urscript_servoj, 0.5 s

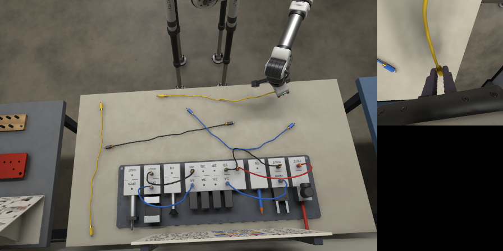R joints -89 104 101 118 97 87 46, 588 300 73, -8 32 -94, -96 -27 -1, 14. Torso joints 615. Base. Camera 1088 -66 1110, -33 -3 -94, 5 100 -4
servoj([-1.5595, 1.8215, 1.7579, 2.0576, 1.6845, 1.5185, 0.8018])
rq_move(224)
set_torso([0.615])
set_base([0.000, 0.000, 0.0000])

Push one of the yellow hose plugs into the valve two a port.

servoj([-1.4721, 1.7227, 1.5889, 2.1037, 1.4457, 1.4369, 0.3004])
rq_move(255)
